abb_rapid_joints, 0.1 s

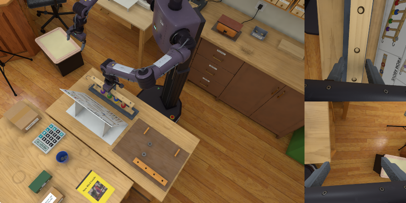R joints 96 45 -108 81 -62 -7 -92, 633 -283 1111, 34 -3 -94, 57 -79 23, 110. L joints 87 24 -113 85 -66 -1 94, 497 111 1002, 0 0 -100, 84 54 0, 43. Torso joints 926. Base. Camera 641 887 2326, -25 -40 -88, -92 38 9
T_ROB_R: MoveAbsJ [96.3,44.7,-108.4,80.9,-61.8,-6.9,-91.7], vmax, fine, tool0;
T_ROB_R: g_MoveTo 110.0;
T_ROB_L: MoveAbsJ [87.2,24.2,-112.8,85.3,-65.9,-0.9,93.8], vmax, fine, tool0;
T_ROB_L: g_MoveTo 43.3;
Set_torso [925.6];
Set_base [0.0,0.0,0.0];

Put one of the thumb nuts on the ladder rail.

T_ROB_R: MoveAbsJ [96.3,44.7,-108.4,81.0,-61.8,-7.0,-91.7], vmax, fine, tool0;
T_ROB_L: MoveAbsJ [88.0,24.4,-112.2,85.9,-66.9,-0.5,94.2], vmax, fine, tool0;
T_ROB_L: g_MoveTo 46.3;
Set_base [-0.1,0.0,0.0];
